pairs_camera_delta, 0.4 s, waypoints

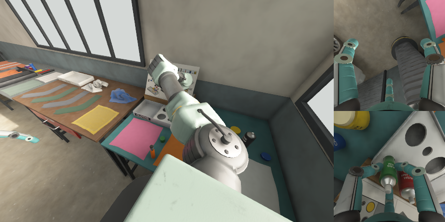R 113 -20 862, 0 74 67, -98 -13 14, 28, tips 0 -24 146, 19 10 146, -19 11 145. L -478 143 312, 0 74 67, 50 -58 64, 142, tips 0 82 147, 71 -41 147, -71 -41 147. Base. Head -60 42. Camera 665, 0 -74 -67

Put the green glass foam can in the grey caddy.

R: position x=+0 y=+16 z=+15 grip=-15 thumb thumb_x=+0 thumb_y=+23 thumb_z=-12 index index_x=-26 index_y=-19 index_z=-17 middle middle_x=+25 middle_y=-17 middle_z=-16 | L: position x=+0 y=+0 z=+0 rotation rx=+0.1 ry=+0.0 rz=+0.0 | base forward=+0 left=+0 turn_left=+0.0
